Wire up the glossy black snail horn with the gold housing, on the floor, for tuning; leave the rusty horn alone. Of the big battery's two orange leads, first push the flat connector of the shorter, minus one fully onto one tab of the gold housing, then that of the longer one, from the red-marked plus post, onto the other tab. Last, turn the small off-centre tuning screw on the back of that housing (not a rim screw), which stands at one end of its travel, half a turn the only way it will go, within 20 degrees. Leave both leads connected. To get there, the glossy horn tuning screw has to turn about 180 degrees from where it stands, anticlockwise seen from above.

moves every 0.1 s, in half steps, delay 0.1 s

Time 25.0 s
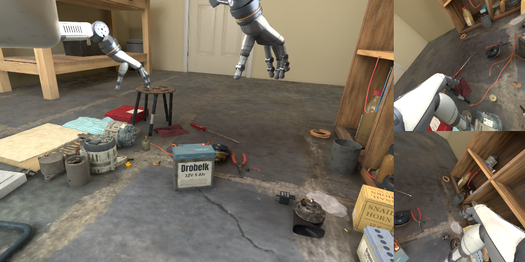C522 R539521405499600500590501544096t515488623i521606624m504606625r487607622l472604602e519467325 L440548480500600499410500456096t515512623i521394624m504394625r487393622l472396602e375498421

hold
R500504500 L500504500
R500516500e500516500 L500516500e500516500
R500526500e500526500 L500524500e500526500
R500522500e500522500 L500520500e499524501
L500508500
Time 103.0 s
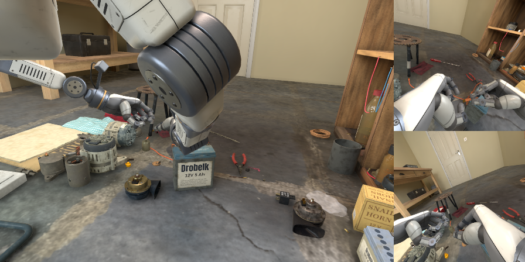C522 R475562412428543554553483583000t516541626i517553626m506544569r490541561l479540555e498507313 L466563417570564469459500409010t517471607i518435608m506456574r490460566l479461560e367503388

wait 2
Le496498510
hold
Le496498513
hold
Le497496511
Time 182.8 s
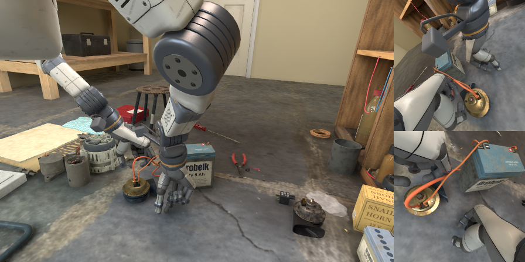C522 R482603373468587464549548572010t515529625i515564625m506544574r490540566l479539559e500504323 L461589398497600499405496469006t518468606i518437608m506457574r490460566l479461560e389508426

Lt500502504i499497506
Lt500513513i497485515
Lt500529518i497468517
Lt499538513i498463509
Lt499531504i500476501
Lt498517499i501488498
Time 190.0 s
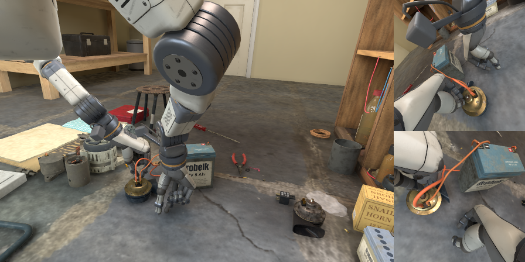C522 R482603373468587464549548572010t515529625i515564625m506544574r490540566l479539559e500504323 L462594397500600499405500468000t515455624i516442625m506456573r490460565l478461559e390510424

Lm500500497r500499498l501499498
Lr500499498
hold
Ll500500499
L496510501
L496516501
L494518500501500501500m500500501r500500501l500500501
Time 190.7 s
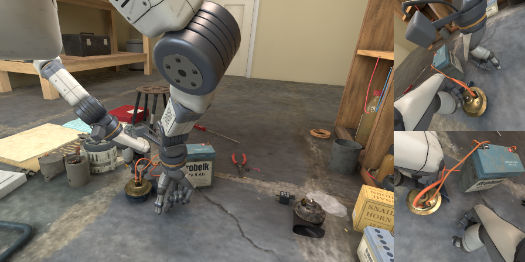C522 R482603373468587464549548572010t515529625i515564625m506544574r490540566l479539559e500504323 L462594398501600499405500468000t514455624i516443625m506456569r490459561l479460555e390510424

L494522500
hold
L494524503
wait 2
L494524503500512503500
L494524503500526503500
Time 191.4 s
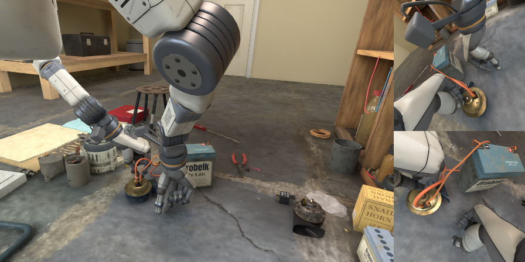C522 R482603373468587464549548572010t515529625i515564625m506544574r490540566l479539559e500504323 L462594397501600500405501469000t513455624i516444625m506456570r490459562l479460556e390510423

L493524504501530501500
L491524503501530501500
L491524503501530504500
L491524503501532504500
L493524501500532503500
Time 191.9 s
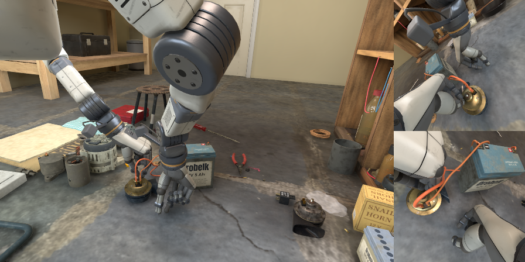C522 R482603373468587464549548572010t515529625i515564625m506544574r490540566l479539559e500504323 L462594398501600500400501497000t515455624i516443625m506456570r490459562l479460556e392507430

L493524501500530503500
L491524503500530503500
L492524500501532504500
L492524500501532504500
L492524500500530503500
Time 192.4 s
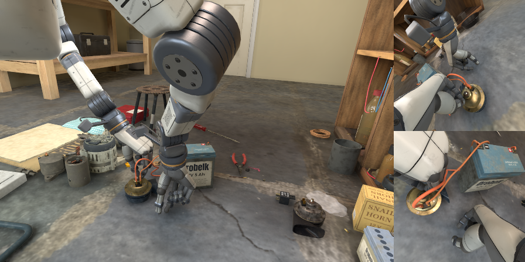C522 R482603373468587464549548572010t515529625i515564625m506544574r490540566l479539559e500504323 L462594398501600500403501526000t517455624i516443625m506456570r490459562l479460556e398503438

L490524501500518503500
hold
hold
L492524500503512503500
L492524500503524503500
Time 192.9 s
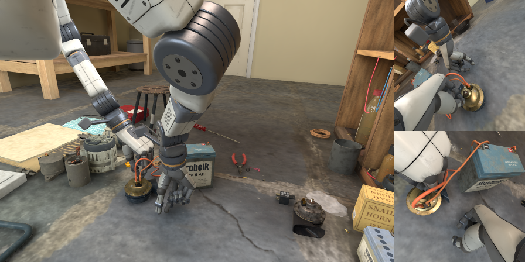C522 R482603373468587464549548572010t515529625i515564625m506544574r490540566l479539559e500504323 L462594398502600499407502537000t517454624i516443625m506456570r490459562l479460556e401501441

L492524500501528504500
L490524501501526504500
L490524501501516504500
hold
hold
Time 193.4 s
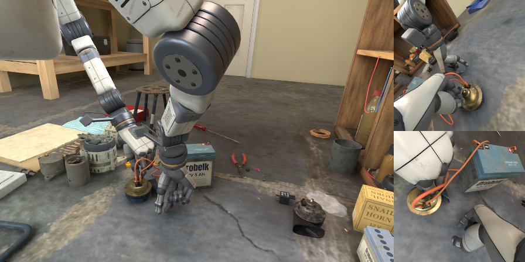C522 R482603373468587464549548572010t515529625i515564625m506544574r490540566l479539559e500504323 L463594398501600499416501554000t517454623i516443625m506456570r490459562l479460556e409497445

L489516500
L489508500
L494502500
L497494500501498501500
L500488500501488501500
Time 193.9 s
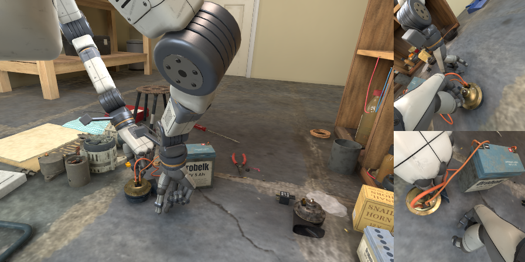C522 R482603373468587464549548572010t515529625i515564625m506544574r490540566l479539559e501504323 L462593398500600500416500554000t516453623i516442625m506456570r490459562l479460556e409497446

L501484499500476500500
L501488499500468500500t499501501i500503500m500500504r500501504l500501503e468510487
L500494500500466500500t499499501
L503496500501468499500i500504501
L501496499501468499500i501505500
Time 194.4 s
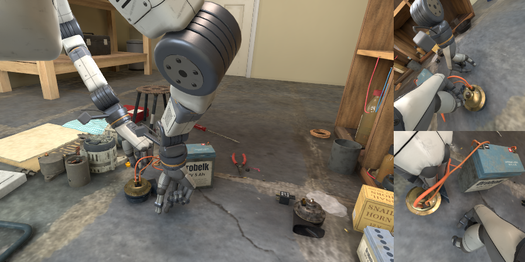C522 R482603373468587464549548572010t515529625i515564625m506544574r490540566l479539559e501504323 L462590398500600500405500532000t515455625i516443626m506456573r490460566l479461559e402498443

L500498500500468500500i501508499
L501498499500474500500i502509497
hold
Lt501489497i502510497
R500500500 L500500500500500500500t502479493i503519493m500500497r500500497l500499498
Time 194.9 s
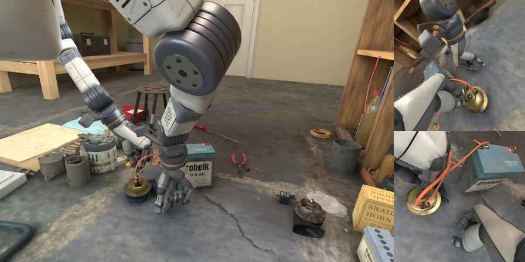C522 R482603373468587464549548572010t515529625i515564625m506544574r490540566l479539559e501504323 L462590398500600500401500511000t515457626i517446626m506456574r490460566l478461559e397502439

Lt503470487i505528487l501500497
Lt503470486i505529486m500500497r500500497l501499497
Lm500500497r500500497l501499498
Lt504472487m500500497r500500497l501499498
Lm500500497r500500497l500500498
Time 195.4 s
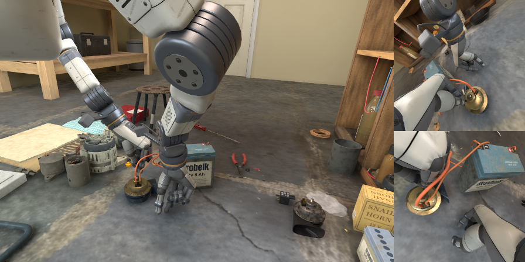C522 R482603373468587464549548572010t515529625i515564625m506544574r490540566l479539559e501504323 L462590398500600500401500511000t514454625i517446626m506455570r491460562l479460556e397502439

Lm500500497r500500497l500500498
Lm500500497l500500498
Lm500500497r499499497l500499498
Lm500500497l500499498
Lm500500497
Lr500499499l500499499
Lm500500498r500498499
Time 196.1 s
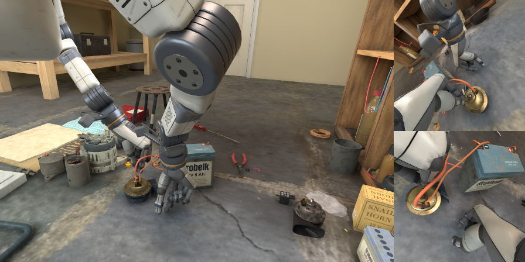C522 R482603373468587464549548572010t515529625i515564625m506544574r490540566l479539559e501504323 L462590398500600500401500511000t514454625i517446626m506455565r490459557l478459552e397501439

hold
hold
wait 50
Lt503479492i503521491
Lt515475489i501504498m500505506r500501502
Lt531468482i499470502m499494541r500504522l502504505
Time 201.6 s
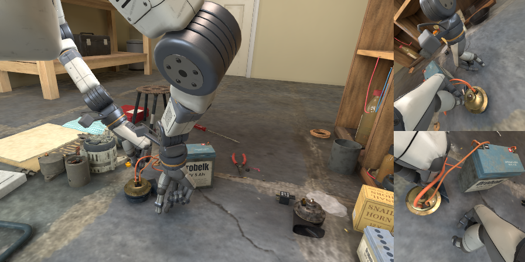C522 R482603373468587464549548572010t515529625i515564625m506544574r490540566l479539559e501504323 L462590398500600500401500511000t514454625i517446626m506454563r490457556l478458551e397502439

Lt540460472i503436491m497450562r497481556l499499533
Lt532461463i507423474m498393534r492428557l489466552
Lt514470465i509440469m499402504r493398522l480420531
Lt505480474i507471477m500442480l483423505
Lt499490487i503496496m500486490
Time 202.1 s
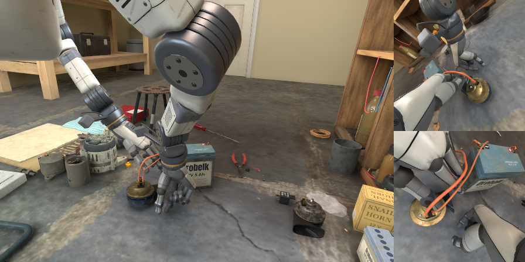C522 R482603373468587464549548572010t515529625i515564625m506544574r490540566l479539559e501504323 L462590398500600500401499511027t560409589i523366608m504367618r483397621l472428604e397502439

Lt499502501i497511510m500506504l499488491
Lt496516509i491543524m499550518r500522512l500506505
Lt487529512i492572522m500591497r504575510l506544514
Lt476540505i496573511m502588464r507595475l514574492
Lt468541494i499545500m503553450r506570449l515566467
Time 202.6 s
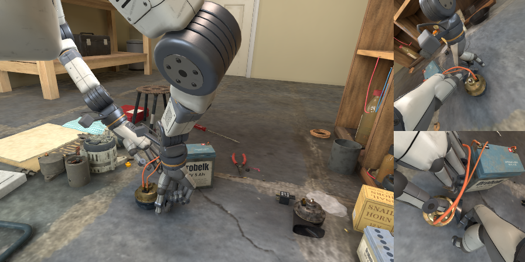C522 R482603373468587464549548572010t515529625i515564625m506544574r490540566l479539559e501504323 L462590398500600500401500511000t554413587i517402626m503404625r484390618l462395599e397502439

Lt478528493m502516466l516534460
Lt486516494i500505499r501503480l507506474
Lt494503497i501504499m500501496r500500495
Lt497502499i500504499
R503500497 L499500499500492492500t498502499i500504499
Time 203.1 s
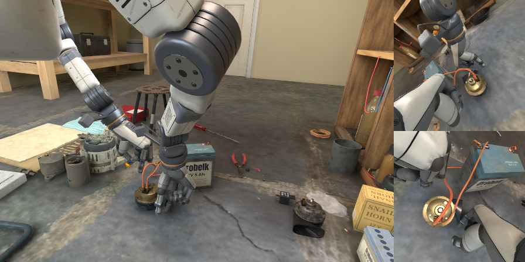C522 R482603373468587464549548572010t515529625i515564625m506544574r490540566l479539559e501504323 L462590398500600500401500511000t523454581i517448626m506457575r490460567l478461561e397502439

R507500493 L496502499502484482500l500500499
R510498493 L493502496502482479500
R509498494 L493502496502480479500
R509498494 L494502497502480476500
R509500492 L493504498503480477500
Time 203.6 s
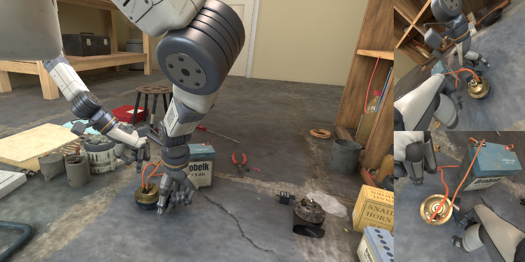C522 R484603372468587464549548572010t515529625i515564625m506544574r490540566l479539559e501503322 L462590398514599502401514497000t521456580i517451625m506457574r490459566l478461560e388505430

R509500492 L494504497502480479500
R507498493 L496502496502482479500
R509498494 L494502497503482477500
R510500493 L494502497502480476500
R506500494 L499500496
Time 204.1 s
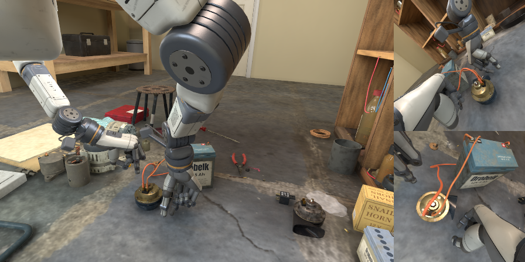C522 R486602370468587464549548572010t515529625i515564625m506544574r490540566l479539559e503502320 L460591398533594509408535480000t521456580i517451625m506457574r490459566l478461560e381508419

L500500497500496494500
hold
hold
L510500496500498500500
L521500490500494500500
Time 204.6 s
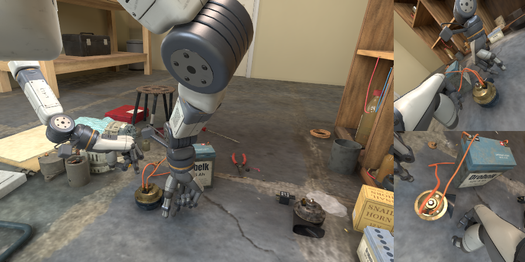C522 R487602369468587464549548572010t515529625i515564625m506544574r490540566l479539559e503502319 L460591397540591511412541475000t521456580i517451625m506457574r490459566l478461560e381509416

L524500488500492500500
L523500489501492501500
L523502489500494500500
L523502489500494500500
L523500489500492500500
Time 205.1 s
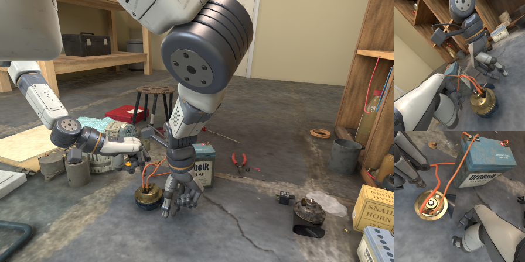C522 R487602369468587464549548572010t515529625i515564625m506544574r490540566l479539559e503502319 L466591394539591514414541469000t521456580i517451625m506457574r490459566l478461560e384513411

L524500488500492500500
L524500488500492500500
L521500490500494500500
L513500493
hold
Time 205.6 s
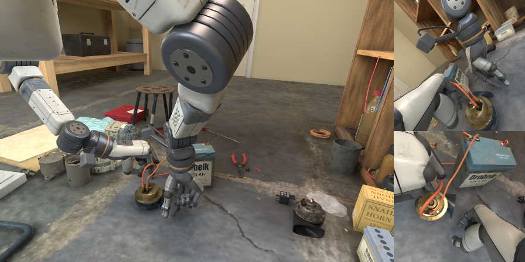C522 R487602369468587464549548572010t515529625i515564625m506544574r490540566l479539559e503502319 L473591391537591516416541463000t521456580i517451625m506457574r490459566l478461560e388516404

hold
L500500500
L500502500
L500508500
L501512499
L501512499
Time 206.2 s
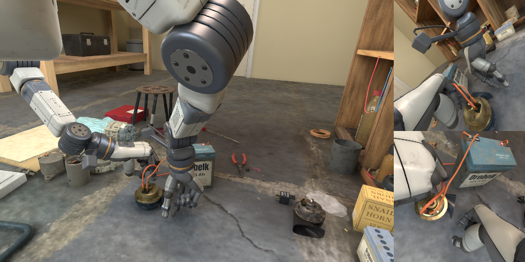C522 R487602369468587464549548572010t515529625i515564625m506544574r490540566l479539559e503502319 L473592391537591516416541463000t521456580i517451625m506457574r490459566l478461560e389517404

L501510499
L500510500
L500510500
Li500501500
hold
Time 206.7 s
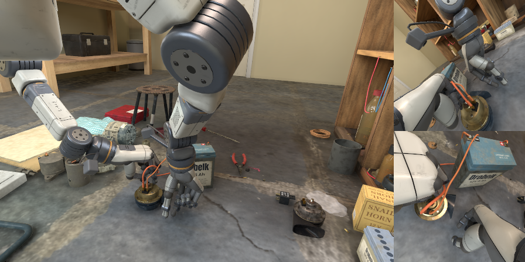C522 R487602369468587464549548572010t515529625i515564625m506544574r490540566l479539559e503502319 L474594391538591517417541463000t521456580i517451625m506457574r490459566l478461560e390518403

hold
L497512500
L496514499i500502499
L494516497
L500510500
hold
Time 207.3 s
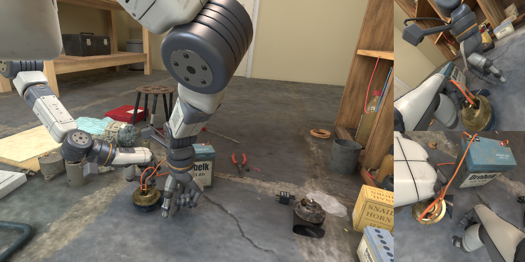C522 R487602369468587464549548572010t515529625i515564625m506544574r490540566l479539559e503502319 L474596391538591517417541463000t521456580i518454624m506457574r490459566l478461560e391518403

hold
L497498500
L500490500i500498501
L500484500
L500482500
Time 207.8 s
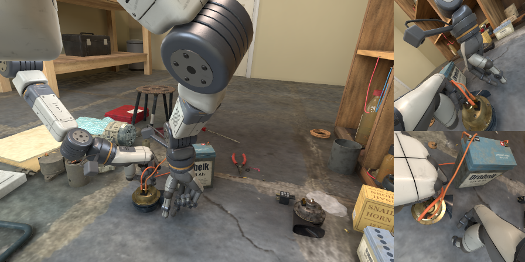C522 R487602369468587464549548572010t515529625i515564625m506544574r490540566l479539559e503502319 L474595391537591516416541463000t521456580i518454624m506457574r490459566l478461560e391518403

L497484497
L493490493
L490496490
L490498490
L494498494
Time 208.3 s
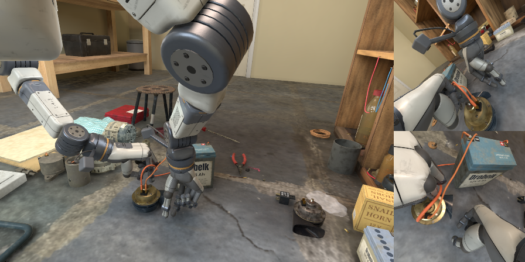C522 R487602369468587464549548572010t515529625i515564625m506544574r490540566l479539559e503502319 L472592389537591516416541463000t521456580i518452625m506457574r490459566l478461560e388517403

hold
L500500500
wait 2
L500504500
L500508500
L501508501
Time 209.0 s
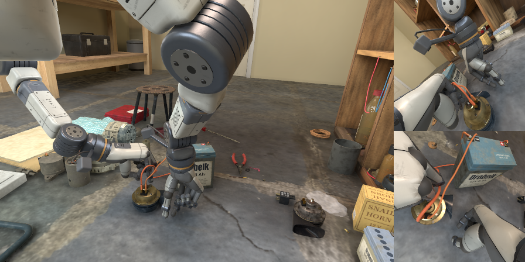C522 R487602369468587464549548572010t515529625i515564625m506544574r490540566l479539559e503502319 L471592389537591516416541463000t521456580i518452625m506457574r490459566l478461560e388517403

L501508501
hold
hold
hold
L500504500
Li499500500
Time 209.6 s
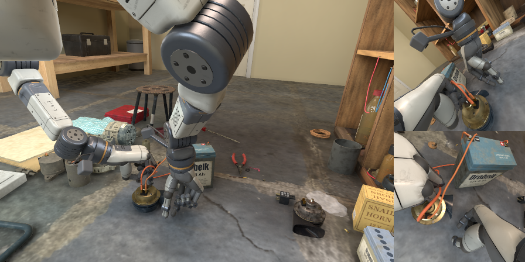C522 R487602369468587464549548572010t515529625i515564625m506544574r490540566l479539559e503502319 L472593389537591516416541463000t521456580i518452625m506457574r490459566l478461560e389517403

hold
L499504499
hold
hold
L500506500
hold
L497506500
Li500499500
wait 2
